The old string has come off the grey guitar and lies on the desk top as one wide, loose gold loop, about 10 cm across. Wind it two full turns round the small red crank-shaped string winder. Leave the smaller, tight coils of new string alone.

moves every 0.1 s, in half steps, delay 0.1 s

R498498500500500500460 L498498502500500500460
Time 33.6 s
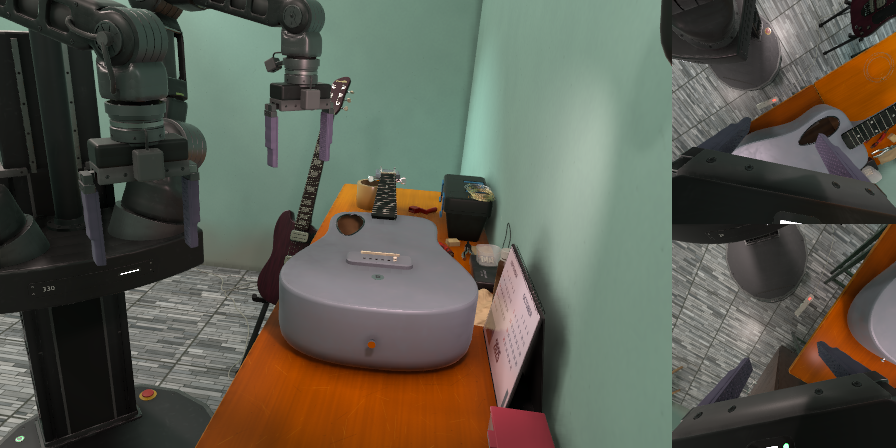C520 R438574414500600500581500558110e359491442 L482564509500600500582500558110e405487543

R503502496498496498460 L499498516498484498460
R510506492495488493460 L502498541497460493460
R517510487494480489500 L503500564497440493500
R524512483493476484500 L504504577495426493500
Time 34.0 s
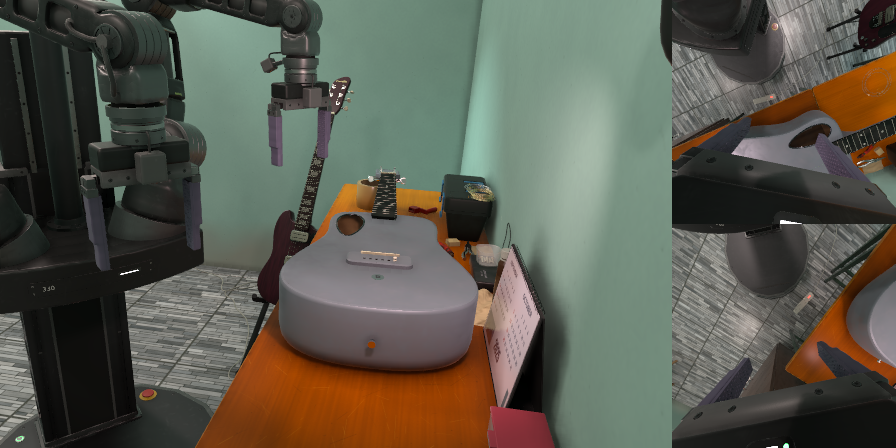C520 R440575412505600498576498565110e359491441 L483564517504600499563499578103e400488542

R531512480491474484500 L508506581496420491460
R531510480489474483500 L510508582497420493460
R530508484487474483460 L510514578498422498460
R530504486487474483460 L513516576498424500460e514488460
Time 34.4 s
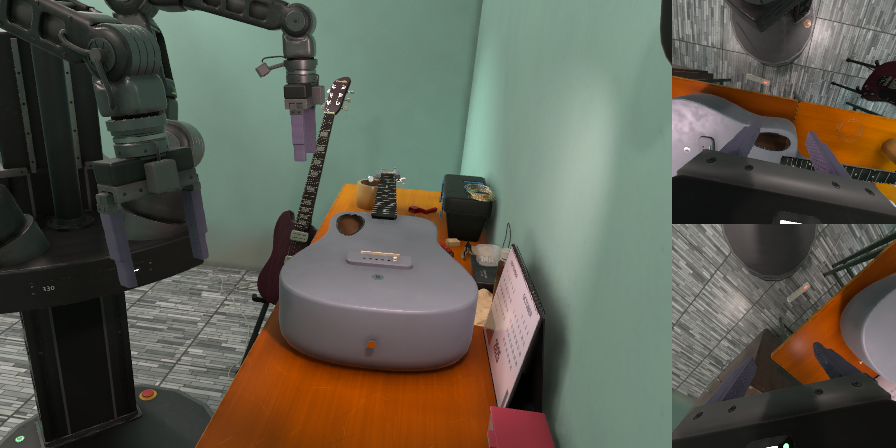C520 R447578408518598492561495579087e358491440 L485566535509600499505500600067e396487535

R530502486487474483460 L515520575498426500463
R530502484487474483460 L515522573498428500500
R531500488487474485460 L516524569498432500500
R531496490487474485500 L517528567500434500500
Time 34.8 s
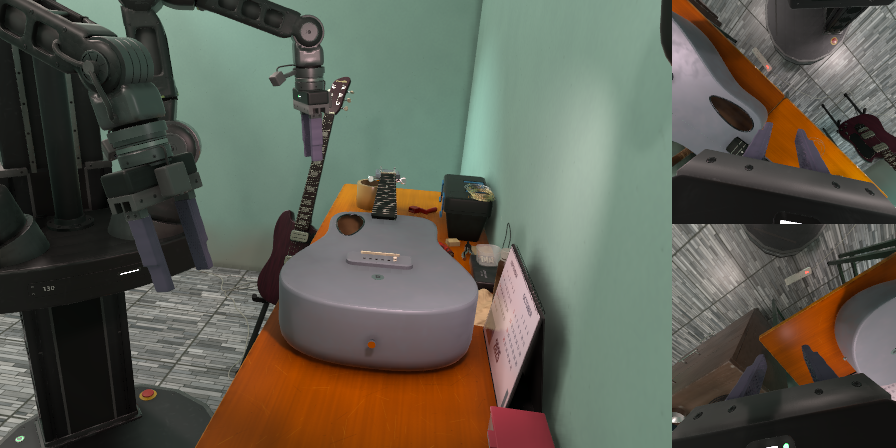C520 R455578405532594488543498590051e356491439 L489571552508600502451503587031e404485530

R528496492485474485500 L518532563500438500500
R528494492483474484500 L518534561500440500500
R528490494483474484500 L516536559500442500500
R527488496485474485500 L517538555500444500500
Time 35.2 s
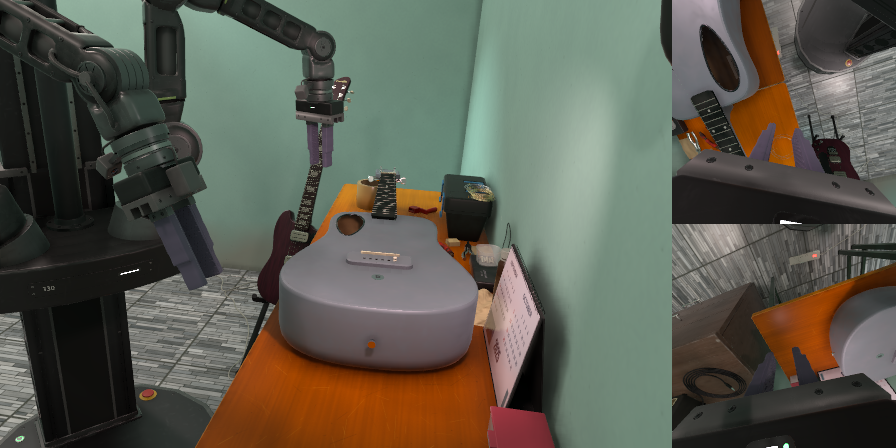C520 R462577403545588484523505597029e354490438 L493579566506600504417503555030e416484530

R529488498483474484500 L518540551500444500500
R527486497483474484500 L517542546500446500500
R526482501483474484500 L515544544500448500500
R524482501481476484500 L514548542500450500500
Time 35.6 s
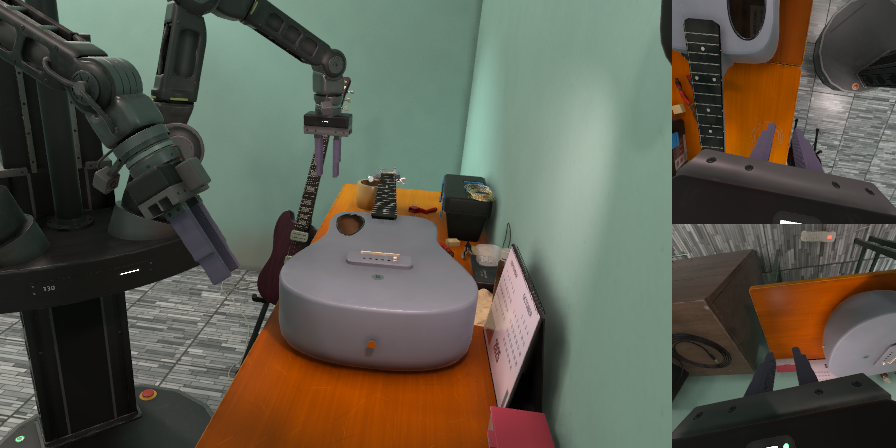C520 R468574403558580484505517599029e352491436 L497589576503600505401502516030e429486534

R525480505481476484500 L515550538500450498500
R523478507481476484500 L513552533500450498500
R521474506479476483500 L512552529498452500500
R521474508479476483500 L511554527498452498500
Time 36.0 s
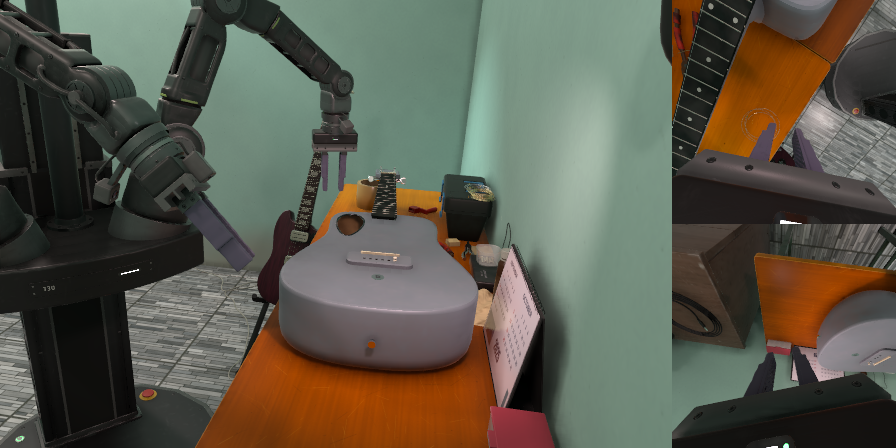C520 R474570404570569484489532594029e350491434 L501601584501600504403502478030e441490540

R520474510479478483500 L510556522498452498500
R518472512479478483500 L508558518498454500500
R517470516477478483500 L505560513496454499500
R515468515477478481500 L502560509496454499500
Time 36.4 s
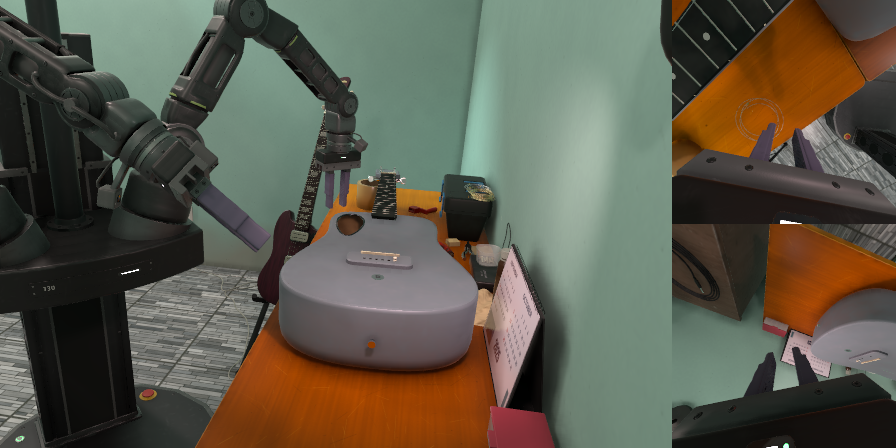C520 R479564407581557486479550584029e348491432 L503615589500600502417501444030e450496545

R511472515483482484500 L501550504496462499500
R506480509488490489500 L500532502498476498500
R503490507493494494500 L498516502500488498500
hold
